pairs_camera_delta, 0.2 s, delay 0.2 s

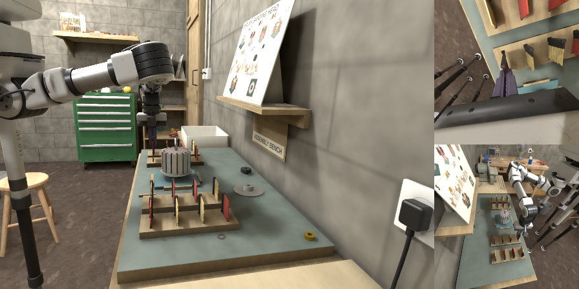R -259 -6 1056, -2 97 24, 98 -2 18, 2. Base. Camera 377, 3 -97 -24

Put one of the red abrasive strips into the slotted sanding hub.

position x=+26 y=-68 z=-88 rotation rx=-4.0 ry=+34.7 rz=+6.4 grip=-2 | base forward=+0 left=+0 turn_left=+0.0
